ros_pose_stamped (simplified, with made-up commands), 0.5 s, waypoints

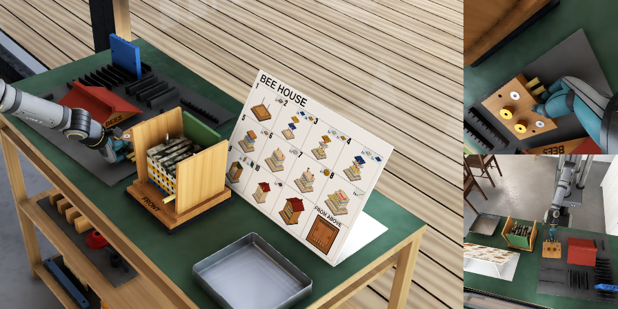R 649 -23 33, 94 23 -26, -25 -6 -97, 0, tips 13 36 104, 13 48 105, 5 38 52. Base. Camera -93 -1333 1131, 51 61 -60, 77 -64 1
pose: {position: {x: 0.6492, y: -0.0233, z: 0.0326}, orientation: {x: -0.625, y: 0.490, z: -0.373, w: 0.480}}
gripper: {position: 0.0000}
thumb: {thumb_x: 0.0128, thumb_y: 0.0357, thumb_z: 0.1039}
index: {index_x: 0.0134, index_y: 0.0480, index_z: 0.1052}
middle: {middle_x: 0.0054, middle_y: 0.0381, middle_z: 0.0523}
base: {forward: 0.0000, left: 0.0000, turn_left: 0.000}

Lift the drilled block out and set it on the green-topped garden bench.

pose: {position: {x: 0.6496, y: -0.0243, z: 0.0313}, orientation: {x: -0.678, y: 0.530, z: -0.313, w: 0.403}}
gripper: {position: 0.0002}
thumb: {thumb_x: 0.0150, thumb_y: 0.0463, thumb_z: 0.1001}
index: {index_x: 0.0164, index_y: 0.0350, index_z: 0.1003}
middle: {middle_x: 0.0053, middle_y: 0.0381, middle_z: 0.0522}
base: {forward: 0.0000, left: 0.0002, turn_left: 0.000}
